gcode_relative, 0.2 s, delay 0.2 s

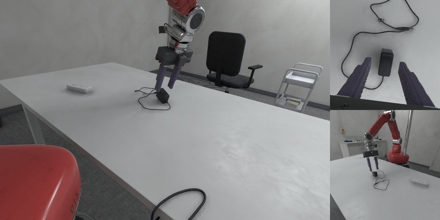R 388 553 74, -17 32 -93, 87 50 1, 56. Camera 287 -115 311, 14 88 -45, 99 -13 6

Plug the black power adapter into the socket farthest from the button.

G91 G1 X-1.7 Y6.5 Z-14.4 A0.4 B0.9 C0.0 S44.5
